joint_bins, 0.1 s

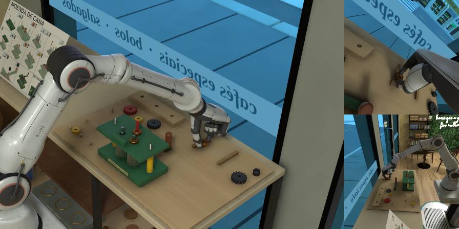R joints 10 30 92 10 26 -30, 764 -80 37, 0 0 -100, 100 0 0, 10, tips 21 44 176, 22 88 178, 9 62 94, -14 58 83, -30 58 75. Torso joints 506. Base. Camera -379 -1063 1176, 58 58 -57, 73 -68 5

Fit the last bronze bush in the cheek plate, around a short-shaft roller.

128 128 128 128 128 128 0 128 128 128 128 128 128 128 129 127 128 128 128 128 128 128 128 128 128 128
